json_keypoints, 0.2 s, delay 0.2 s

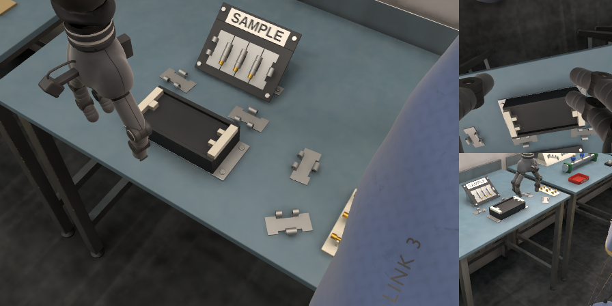R 622 83 195, 0 1 -100, 51 86 1, 87, tips 0 -61 177, 15 49 178, -15 49 178. Camera 216 -222 776, 57 17 -81, 30 -95 1
{"arm": {"points": [621.8, 82.3, 315.2, 595.2, 37.5, 194.7, 649.4, 129.4, 195.7], "thumb": [0.0, -60.5, 177.0], "index": [15.2, 48.6, 177.8], "middle": [-15.2, 48.6, 177.8]}}

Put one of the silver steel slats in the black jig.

{"arm": {"points": [628.9, -23.7, 290.6, 601.3, -52.6, 170.5, 657.0, 5.7, 170.7], "thumb": [0.0, -43.0, 169.5], "index": [15.2, 36.8, 163.2], "middle": [-15.2, 36.8, 163.2]}}
